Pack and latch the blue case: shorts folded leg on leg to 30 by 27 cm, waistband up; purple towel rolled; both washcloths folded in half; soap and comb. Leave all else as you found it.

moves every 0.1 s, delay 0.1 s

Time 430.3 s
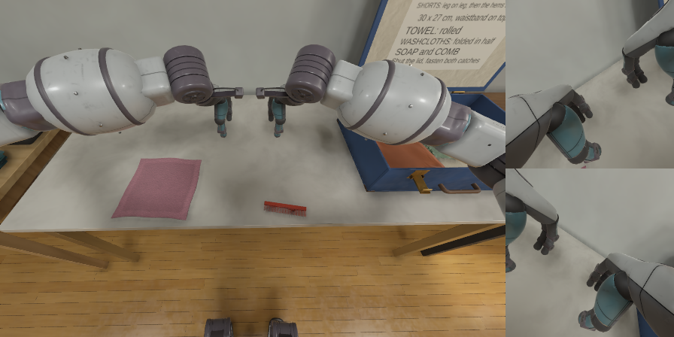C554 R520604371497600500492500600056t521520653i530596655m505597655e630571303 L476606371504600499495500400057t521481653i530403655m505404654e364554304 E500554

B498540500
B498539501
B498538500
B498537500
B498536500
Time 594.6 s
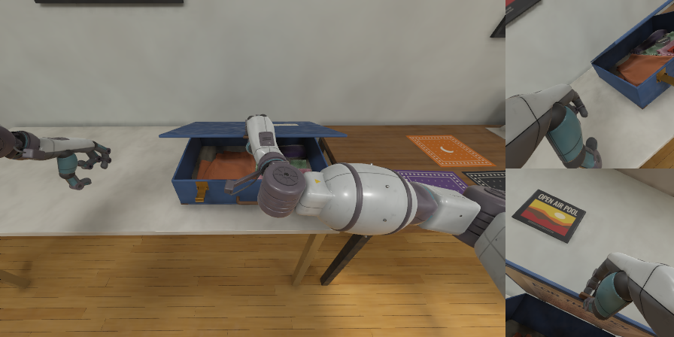C543 R500579370483557580501419558005t521546652i530571654m505572654e623585302 L379603353500600500485500401030t524477634i524407636m509446593e327541223 E500543

R499520495504500500500
R498520495504500500500
R498520496505500500500e500512493
R498520496505500500500
R498520496505500500500
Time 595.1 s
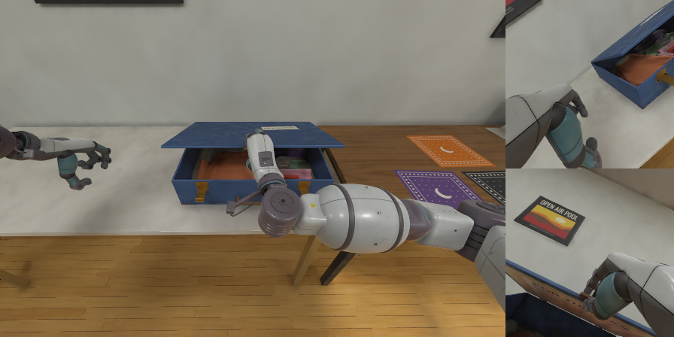C543 R500587367483551585501414551005t520546652i530571654m505572654e624592297 L379604353500600500485500401030t524477634i524407636m509446593e327541223 E500543

R498521497504500499500
R498520497504500499500e498511494
R498520497505500500500t505511496e498510495
R498520497505500500500
R498521497505500500500
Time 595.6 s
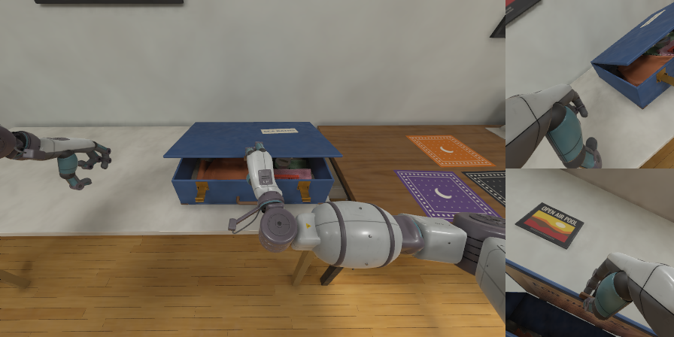C543 R500596365483543589501410544005t520546652i530571654m505572654e624597294 L379603353500600500485500401030t524477634i524407636m509446593e327541223 E500543

R498521498504500499500
R498521498504500500500
R498520498505500500500e496509496
R498520499505500500500e496508497
R498520499505500499500e495509497
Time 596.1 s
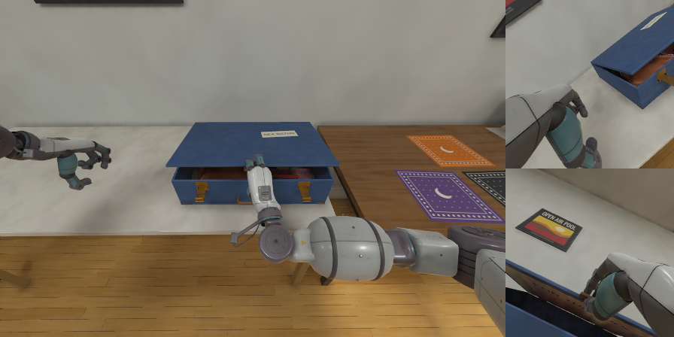C543 R500605363483535592501407536005t521546652i530571654m505572654e623603290 L379603353500600500485500401030t524477634i524407636m509446593e327541223 E500543

R498520499504500499500e495510496
R498518500503500500500e495508497
R498513500503500500500
R498510500
hold
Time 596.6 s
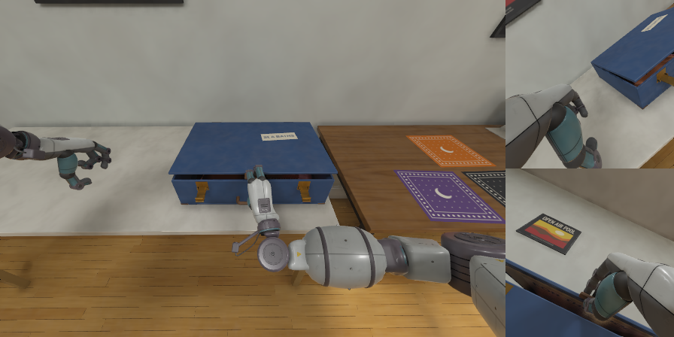C543 R500614362483529594501404529005t521546652i530571654m505572654e621607288 L379603353500600500485500401030t524477634i524407636m509446593e327541223 E500543

R498503501
Rt506512497i499497499
hold
hold
R498501501501500500500
R498502501
